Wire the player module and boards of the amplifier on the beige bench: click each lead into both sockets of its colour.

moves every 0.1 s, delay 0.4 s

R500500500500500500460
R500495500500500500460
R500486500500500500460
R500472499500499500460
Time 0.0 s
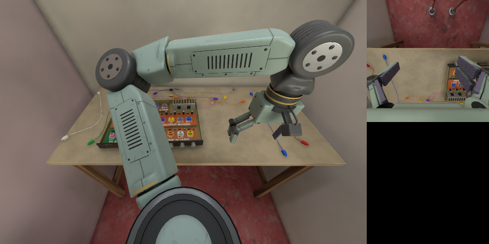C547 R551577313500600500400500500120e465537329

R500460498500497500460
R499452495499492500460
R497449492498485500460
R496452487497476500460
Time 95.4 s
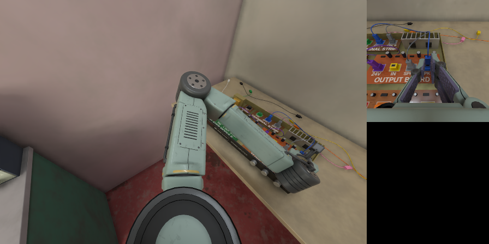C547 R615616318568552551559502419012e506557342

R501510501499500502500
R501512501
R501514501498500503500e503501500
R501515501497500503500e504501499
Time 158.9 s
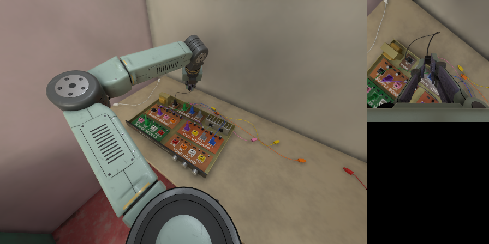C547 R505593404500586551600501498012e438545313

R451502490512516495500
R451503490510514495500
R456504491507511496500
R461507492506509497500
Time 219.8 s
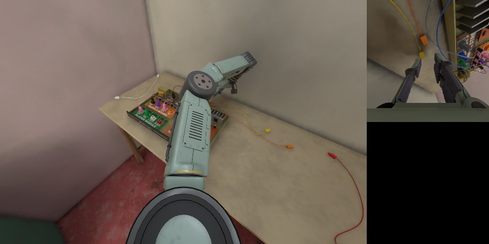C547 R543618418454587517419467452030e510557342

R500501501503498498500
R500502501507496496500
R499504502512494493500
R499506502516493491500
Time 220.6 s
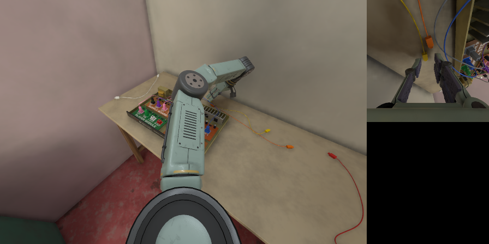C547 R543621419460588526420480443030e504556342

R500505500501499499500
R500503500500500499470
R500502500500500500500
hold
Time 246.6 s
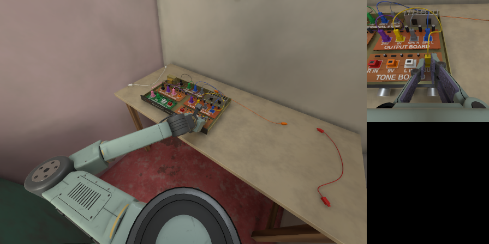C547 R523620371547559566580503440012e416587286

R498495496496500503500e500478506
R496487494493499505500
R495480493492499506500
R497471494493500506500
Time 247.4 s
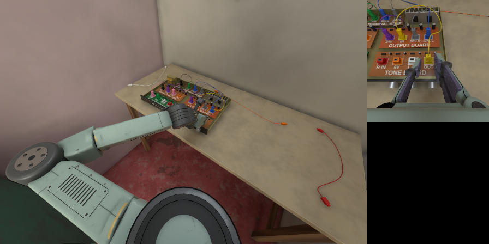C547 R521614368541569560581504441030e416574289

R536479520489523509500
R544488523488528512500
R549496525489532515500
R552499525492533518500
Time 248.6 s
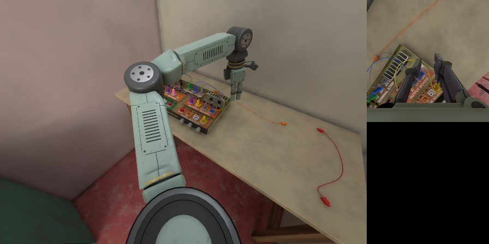C547 R562593388521598501501501400030e473547336

hold
B501499501
B505495508
B513487522
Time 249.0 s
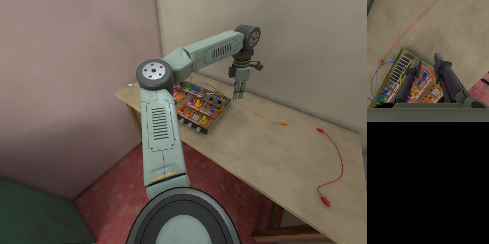C547 R564593389517599501496502400030e481546338

B522478537
R501502501 B529471549
B534467557
B535466559
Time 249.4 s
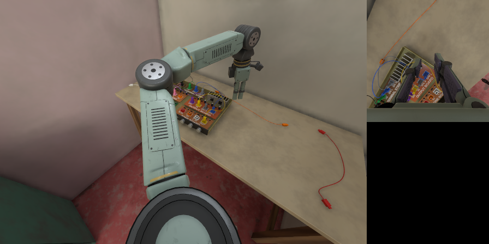C547 R564593390517599502496503400030e481546338

B533468556
B527472548
B519480534
B511489519
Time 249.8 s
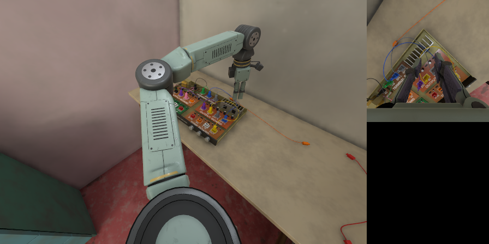C547 R564593390517599502496503400030e481546336

hold
hold
hold
R500500500
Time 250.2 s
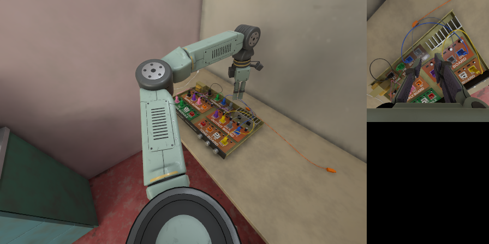C547 R564593389517599502496502400030e480546337

hold
hold
hold
R504499502500503502500
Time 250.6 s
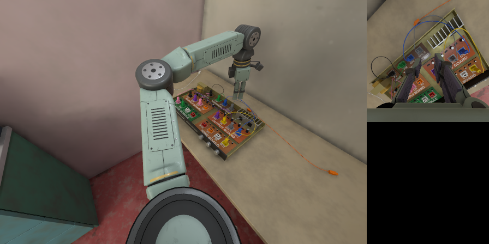C547 R564593389517599502496503400030e480546338

R509497504500506505500
R519497507501511510500
R527499509502517514500
R537500512505523518500
R543501514507527522500
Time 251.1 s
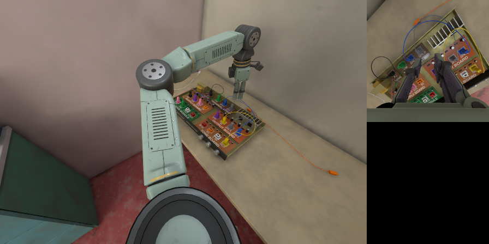C547 R565593390516599502495503400030e482546338

R548501514511531524500
R548504514513531523500
R544512513515529520500
R539523511515526517500
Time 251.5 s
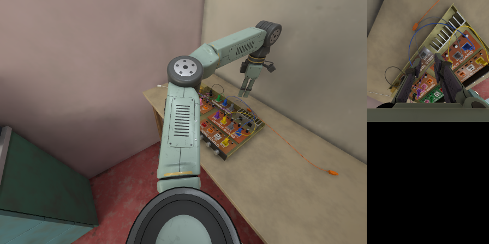C547 R575592394498600503471502404030e504545339

R529533509513521512500
R522540507511516508500
R512542505507509505500
R506540502503504502500
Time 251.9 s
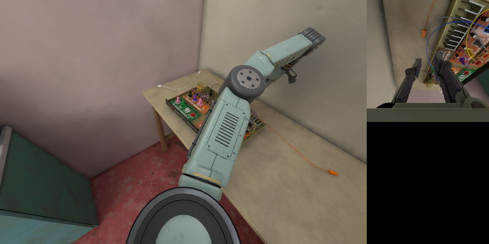C547 R595595399472593525433500425030e539548331

R502531501501502500500
R500521500
R500510500
hold
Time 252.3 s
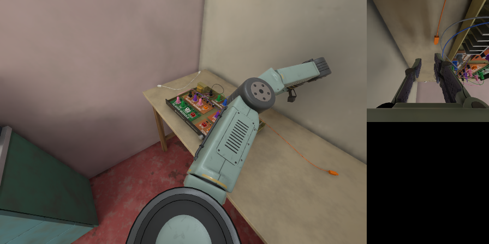C547 R604610402468583545418499443030e546556329

hold
hold
hold
hold
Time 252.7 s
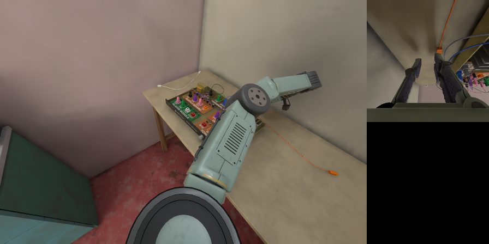C547 R605620402469583546417500444030e545560330

R499500499
hold
R500500500
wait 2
R499504500499499499494
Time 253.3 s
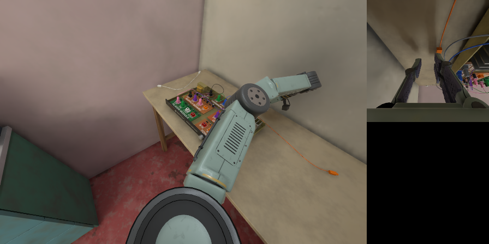C547 R604620402469583546417500444030e545560330

R498508499498499499500
R495508497
R492506494
R490503492
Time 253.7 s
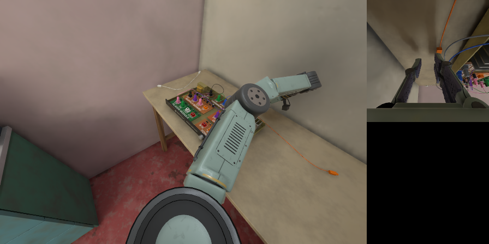C547 R605620402469583546417500444030e545560330

R489502492
R492504493
R495507496
R498507499
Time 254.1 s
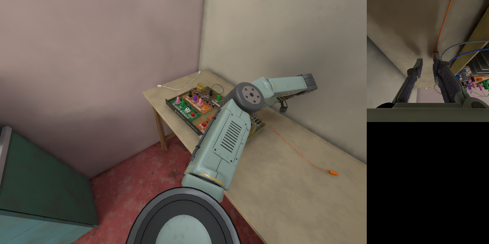C547 R602623400469584545418500443024e542560332

R500506500
hold
R501502499
hold
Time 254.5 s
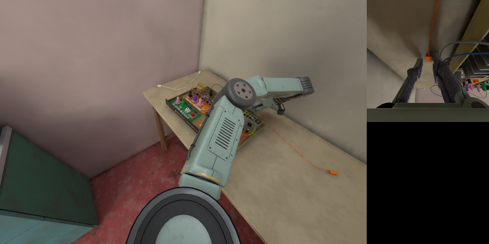C547 R599625398469584545418500443024e537558334

R500502499500500500476
hold
hold
hold
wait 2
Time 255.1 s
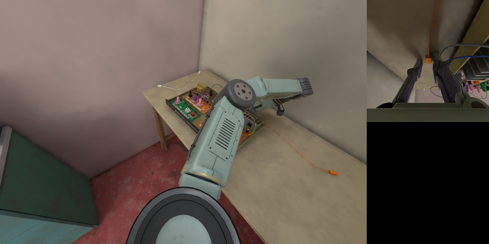C547 R599625398469584545418500443024e537559334

hold
hold
hold
hold
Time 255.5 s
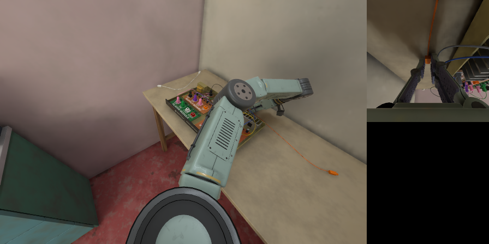C547 R599626398469584545418499443013e537559334

R501492501
R501482500
R502467498499500499500
R504456494498499498500
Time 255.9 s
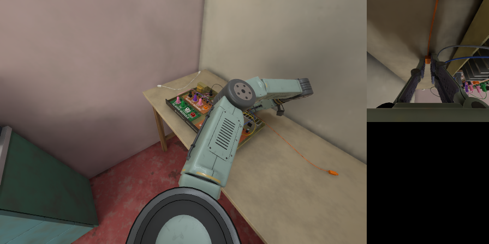C547 R599626398469584545418499443012e537559334

R511449487495498496500
R519449479491497494500
R528456469487495491500
R533467461485492488500
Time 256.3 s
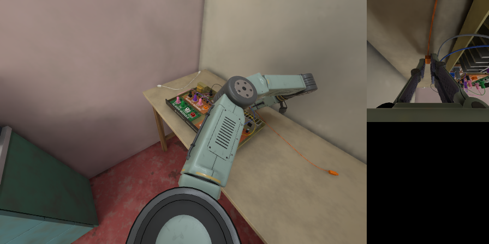C547 R599618397469584544418500443012e536555334

R534480453483489485500
R526493451483487484500
R501500458485486484500
R476501466486486484500
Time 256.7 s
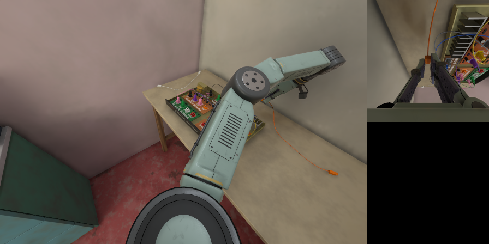C547 R607598389476591532420500440012e541548330

R456500476487484483500
R443500485487481482500
R434501493487478481500
R429502496488476479500
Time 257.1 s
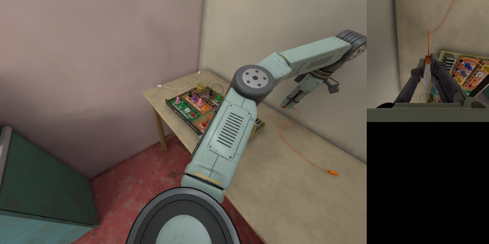C547 R616593370494599508432502426012e537546331

R428502497491474478500
R429502495494472478500
R429503494496470477500
R430504493499468477500
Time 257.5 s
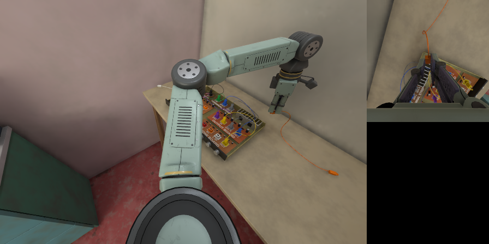C547 R595593362520598493455503411012e498548340

R432505492501466477500
R437506491504467479500
R444508491506469481500
R456516493506474486500
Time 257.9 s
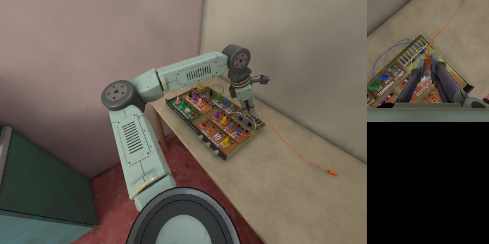C547 R566593360553585500495503400012e451560329

R469525494505480490500
R483531497503488495500
R492532499502495498500
R497526500
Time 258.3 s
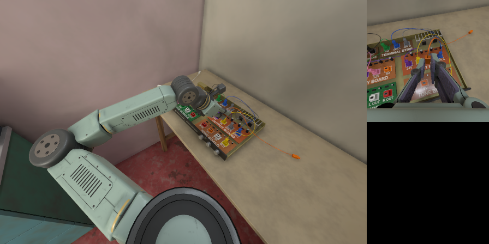C547 R539596357568564534543503410012e419575295

R499520500
R500510500
hold
hold
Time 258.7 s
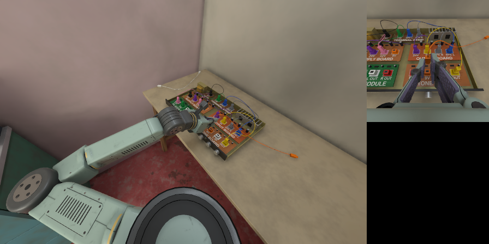C547 R530607356566555551560502420012e414588277

hold
R499503500500499499500
R498506501
R498508500
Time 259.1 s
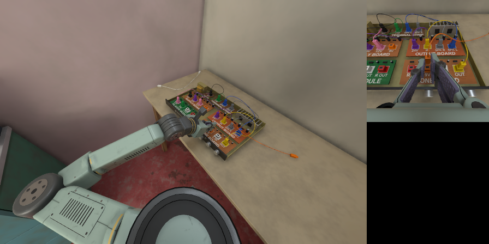C547 R530613355566555551560503420012e414591276

R499509500
R500508500
R500507500
R500506500
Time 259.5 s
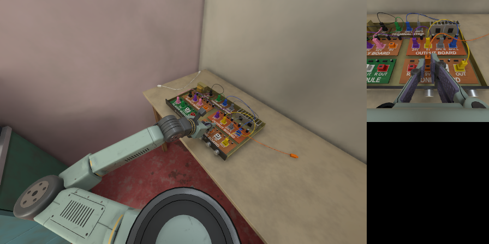C547 R529614356566554552561502420012e414593275

R500505501
R500505501499500500500
R501507501
R501509501498499501500
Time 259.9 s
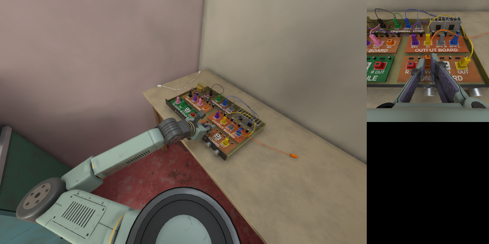C547 R529617355566554552560502420012e414595274

R501511501498500502500
R501513501498500503500
R501515502497500503500
R502515502
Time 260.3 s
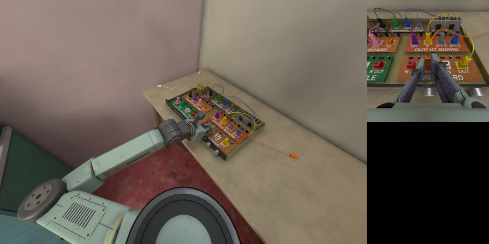C547 R530618356567554552561502420012e414596274

R502515502496500503500
R502516502496500504500
R502515501
hold
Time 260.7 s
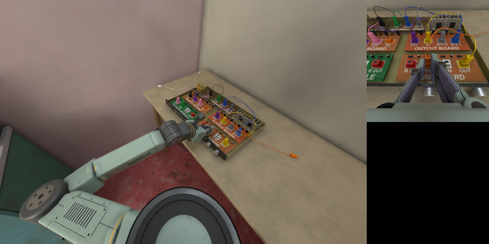C547 R530620356566554552561502421012e415597274

R502513501
R501508501498500502500
R500502500499500500500
R500501500
hold
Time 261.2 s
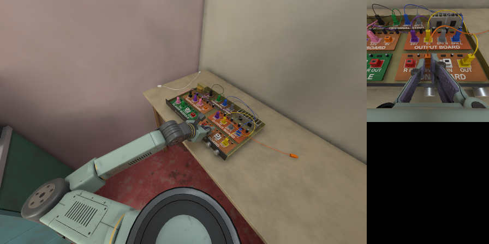C547 R530621356566555552561502421012e415597275

hold
R501503500499500501500
R500506500
R500508500498499502500
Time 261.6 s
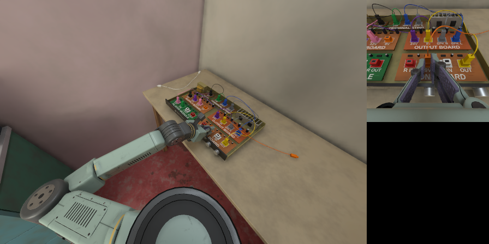C547 R529620356566555552561502421012e415597274

R501511501
R501513501497500503500
R501515501
R501516501496500503500
R501517501496500504500
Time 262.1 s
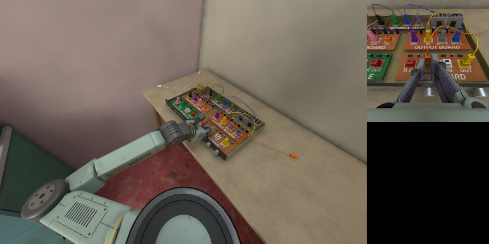C547 R530621356565555552561502421012e415598274

R501518501
R501516501
R501510501497500502500
R500504500498500501500
R500502500499500500500
hold
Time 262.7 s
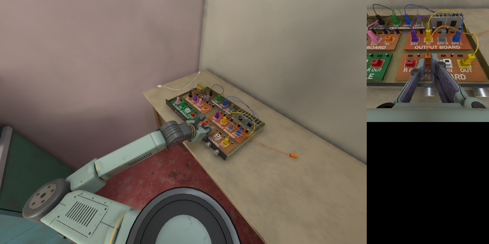C547 R530621356565555552561503421012e415598275

hold
R500500500
R500499500
hold
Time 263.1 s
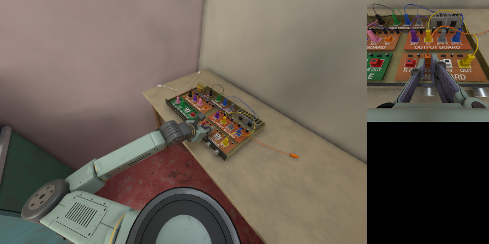C547 R530620356565555552561502421012e415598274

hold
hold
R500499500500499500518
hold
hold
